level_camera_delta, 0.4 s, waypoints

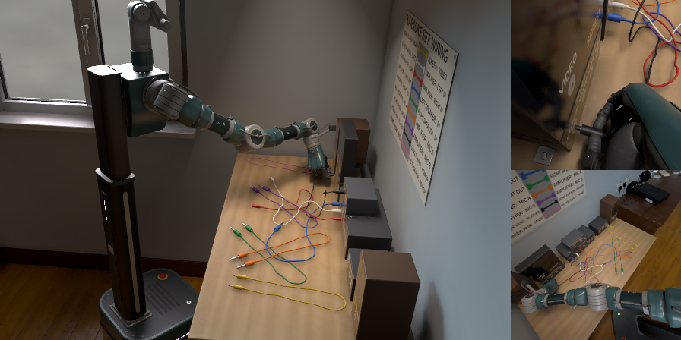R 333 960 1800, 52 85 11, -17 22 -96, 1, tips 18 35 106, 19 56 108, 6 45 63, -10 43 56, -22 42 51. Base. Camera 1767, 1 46 89, 100 -2 0

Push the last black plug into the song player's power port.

R504498500500500500499t501513493i503487493m500500499r500499500l500500500 B500500500
